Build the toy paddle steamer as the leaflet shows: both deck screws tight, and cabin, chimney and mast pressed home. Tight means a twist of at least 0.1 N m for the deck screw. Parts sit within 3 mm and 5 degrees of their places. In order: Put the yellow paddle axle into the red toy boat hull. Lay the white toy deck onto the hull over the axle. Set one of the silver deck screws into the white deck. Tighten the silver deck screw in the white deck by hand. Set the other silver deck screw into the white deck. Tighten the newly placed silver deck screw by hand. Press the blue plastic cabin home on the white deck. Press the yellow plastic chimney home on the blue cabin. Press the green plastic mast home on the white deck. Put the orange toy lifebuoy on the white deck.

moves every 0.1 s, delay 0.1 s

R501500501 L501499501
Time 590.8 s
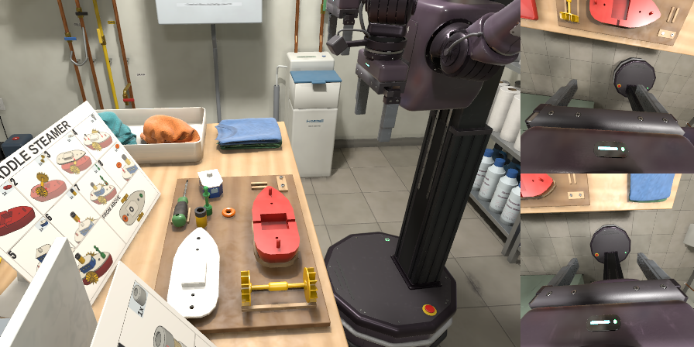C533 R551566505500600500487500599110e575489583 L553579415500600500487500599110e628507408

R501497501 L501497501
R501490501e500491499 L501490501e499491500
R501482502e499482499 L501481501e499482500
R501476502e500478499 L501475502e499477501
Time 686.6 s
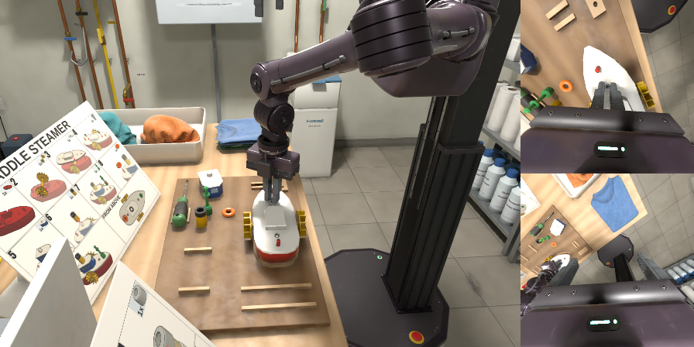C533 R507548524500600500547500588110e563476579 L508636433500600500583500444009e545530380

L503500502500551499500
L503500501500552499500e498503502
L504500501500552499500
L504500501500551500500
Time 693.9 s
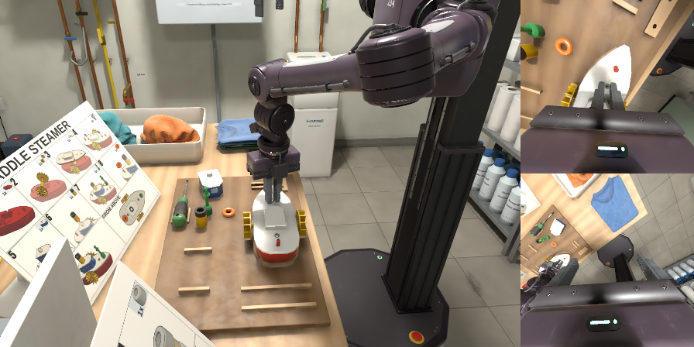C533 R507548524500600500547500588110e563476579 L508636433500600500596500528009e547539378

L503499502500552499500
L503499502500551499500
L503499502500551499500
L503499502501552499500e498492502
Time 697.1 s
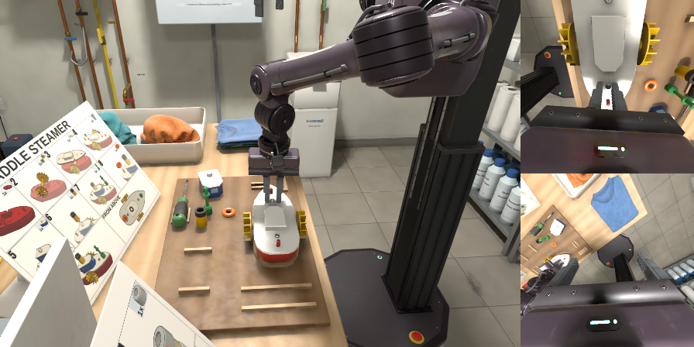C533 R507548524500600500547500588110e563476579 L508636433500600500400500494015e546533379

L501500500500449500500
L501499501500449500500
L501499501500449500500
L501499501499449500500e499504500
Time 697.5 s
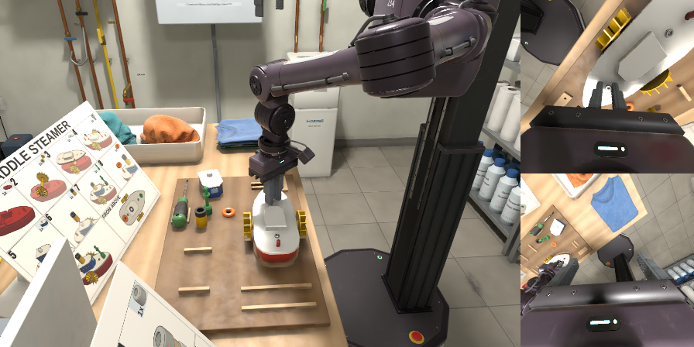C533 R507548524500600500547500588110e563476579 L508636433500600500434500425015e547536378

L501500500499449500500
L500499500500449500500
L501500500500449500500
L501499500500449500500e499505500
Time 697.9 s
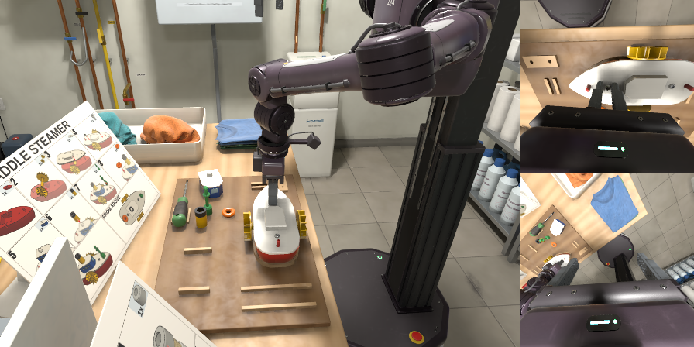C533 R507548524500600500547500588110e563476579 L508636433500600500505500400015e547539378

L502499501500449500500
L501499501500449500500
L501499501499449500500
L501499501499448500500e499505501
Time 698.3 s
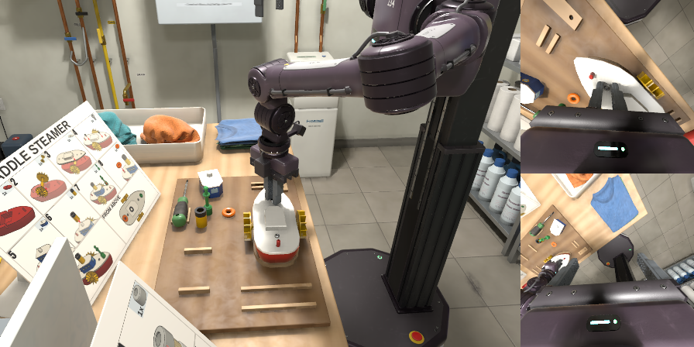C533 R507548524500600500547500588110e563476579 L508636433501600500574500433015e548542377

L501500501500449500500e498501502
L500500500500449500500e498496501
L501500500500449500500
L501498500500449500500e499502501
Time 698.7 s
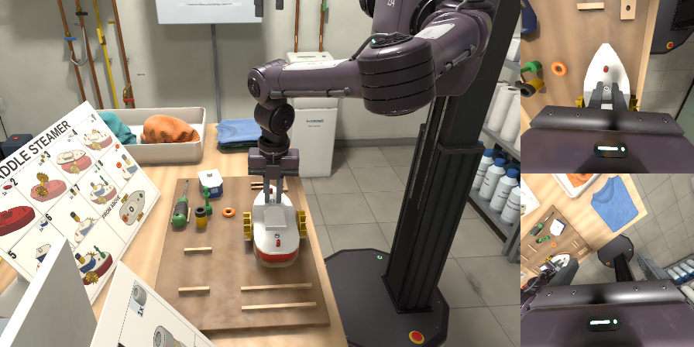C533 R507548524500600500547500588110e562476579 L508636433500600500600500504015e548542377

L501499500500449500500
L500499500500449500500e497495502
L501499500500449500500
L501498501500449500500
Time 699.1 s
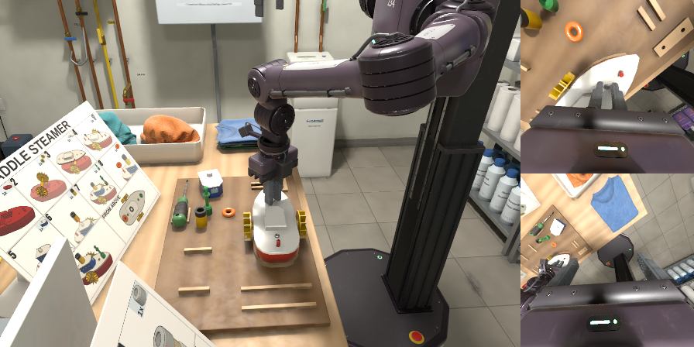C533 R507548524500600500547500588110e563476579 L508636433500600500575499566015e548542377

L502499501500449500500e500505500
L501500500500449500500
L501499500500452500500
L502499501500470500500
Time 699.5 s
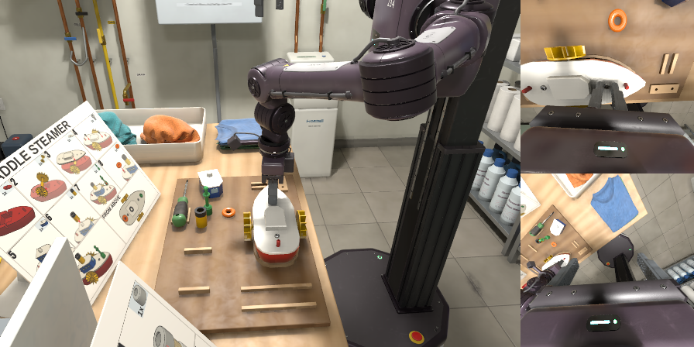C533 R507548524500600500547500588110e563476579 L508636433500600500498500600015e549544377

L501500501500490500500
hold
hold
L501499500500500500484
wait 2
L501499501
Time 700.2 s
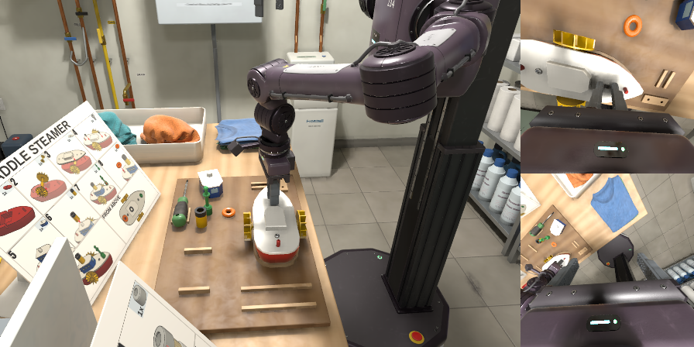C533 R507548524500600500547500588110e563476579 L508636433500600500480500598015e549545377

hold
hold
L501499501500504500500
L501499501500522500500e497494502
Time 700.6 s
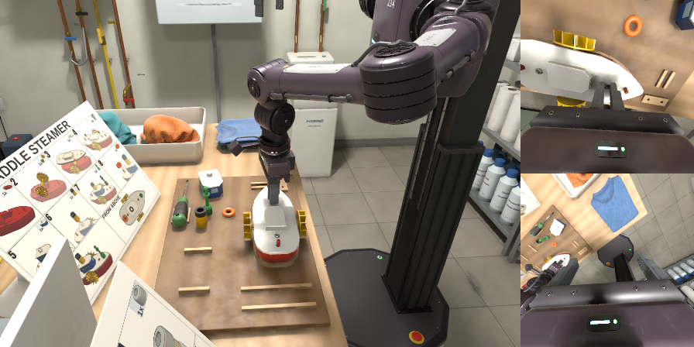C533 R507548524500600500547500588110e563476579 L508636433500600500480500598009e549545377

L501500501500541500500
L501500501500549500500
L501500501500551500500
L501500501500551500500
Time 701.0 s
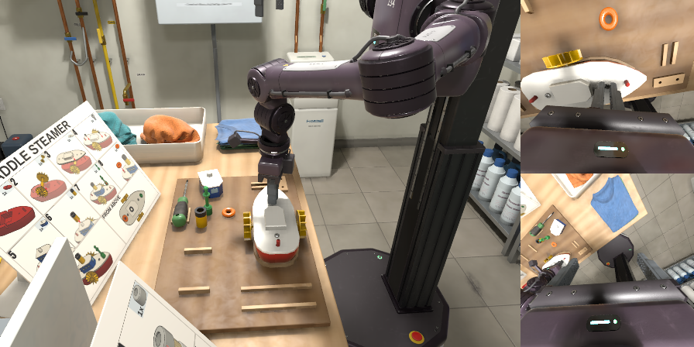C533 R507548524500600500547500588110e563476579 L508636433500600500531500595009e548543377

L501499502500551500500e496492503
L501500502500551500500
L501500502500551500500
L502499502500551500500
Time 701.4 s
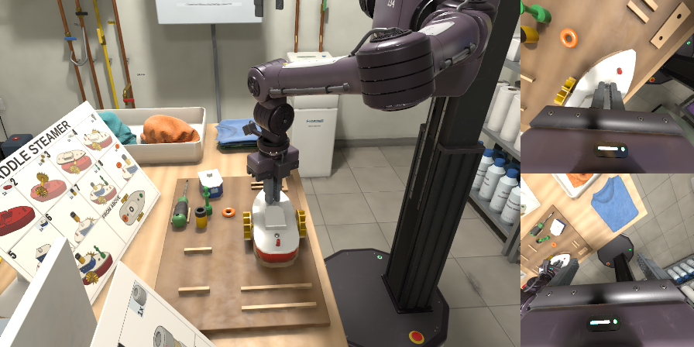C533 R507548524500600500547500588110e563476579 L508636433501600500589500546009e547540378

L502499502500551500500e497492502
L502500502501552500500
L503500502501552500500
L503500502500551500500
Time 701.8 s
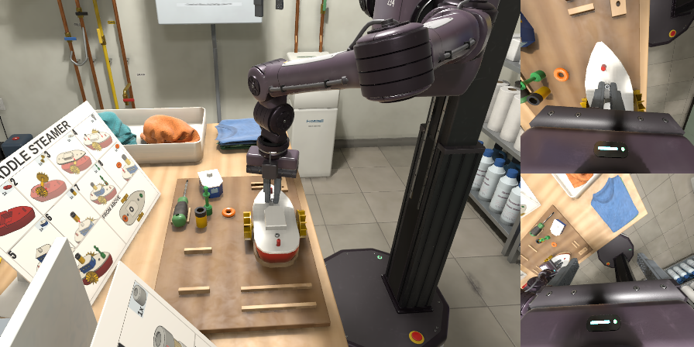C533 R507548524500600500547500588110e563476579 L508636433500600500595500470009e547538378

L504500502500551500500e497493503
L504500501500551499500e497492503
L504500501500551499500e497492503
L504500501500552499500
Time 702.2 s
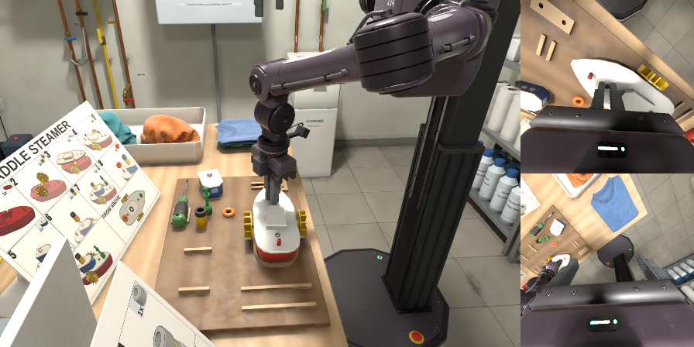C533 R507548524500600500547500588110e563476579 L508636433499600500547500412009e546535379

L503500501500552499500
L503501500500551499500
L503501500500551500500e497492504
L503501500500551500500e497497504
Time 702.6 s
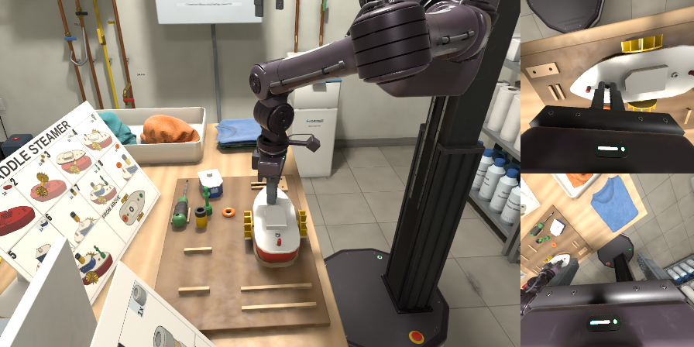C533 R507548524500600500547500588110e563476579 L508636433500600500471500404009e545532380

L503500500500551499500e498502502
L503500500500551499500
L503500500500552500500e499501501
L503500500500552500500
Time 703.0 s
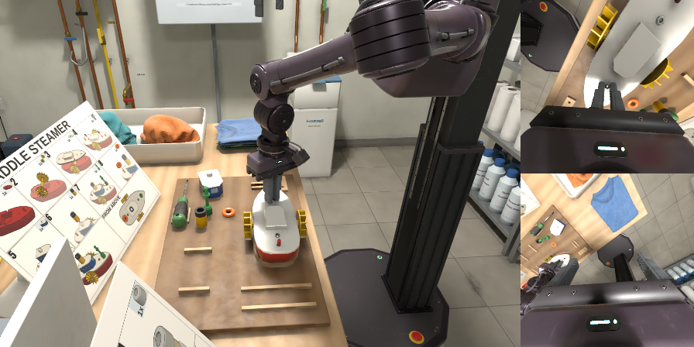C533 R507548524500600500547500588110e563476579 L508636434500600500412500452009e545531381

L503500500500551499500
L502500499499551499500
L502500499500547500500
L502500499500529500500
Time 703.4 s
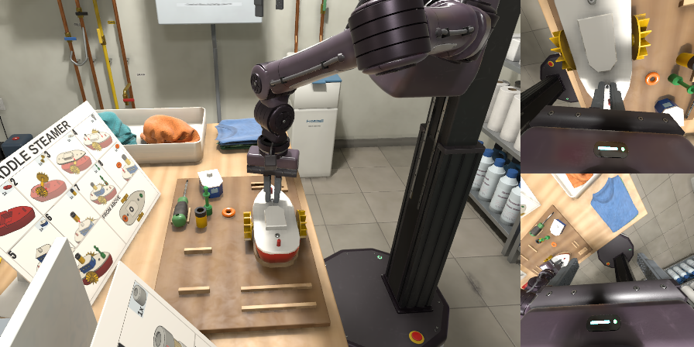C533 R507548524500600500547500588110e563476579 L508636434500600500404500528009e544529381

L502500500500510500500
hold
hold
L502500500500500500514
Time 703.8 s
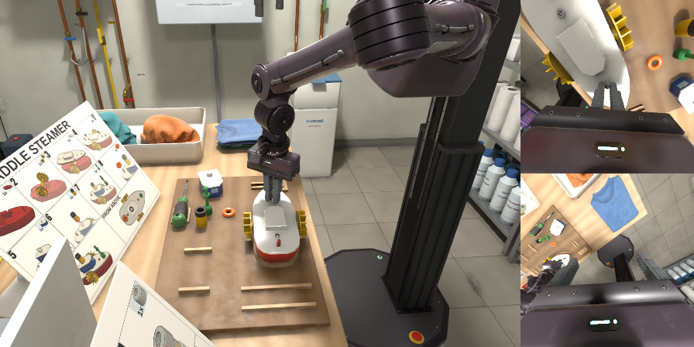C533 R507548524500600500547500588110e563476579 L508636434500600500414500552009e544528382

L502500500500500500506
hold
hold
hold
hold
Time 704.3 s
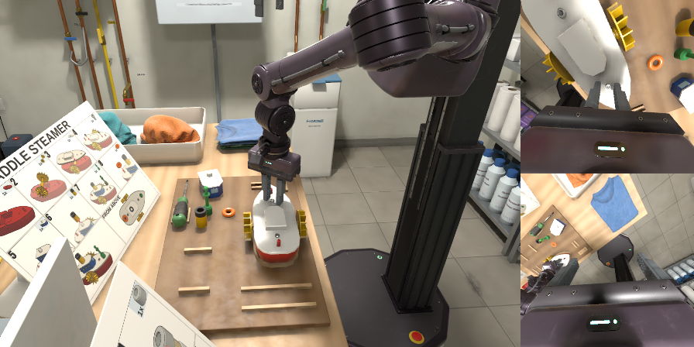C533 R507548524500600500547500588110e563476579 L508637433500600500415500552023e545528381

hold
hold
L501499500500489500500
L501499500500468500500
